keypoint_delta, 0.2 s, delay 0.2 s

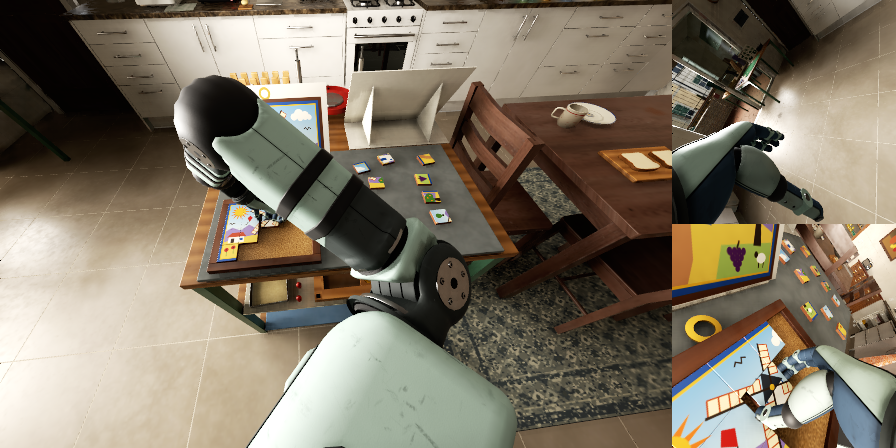R -193 533 395, -17 99 -2, 98 17 10, 50, tips 13 8 105, 20 70 106, 5 70 106, -9 36 47. L -546 314 -137, 0 100 0, 88 0 -47, 81, tips 13 10 103, 18 -89 104, 3 -89 105, -11 -90 102. Base. Head -53 55. Camera 576, 0 82 57, 100 0 0

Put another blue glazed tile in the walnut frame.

R488499499488496500502503501t500497500i500503500m500503500r500500500 L498501499 B500500500 E501500
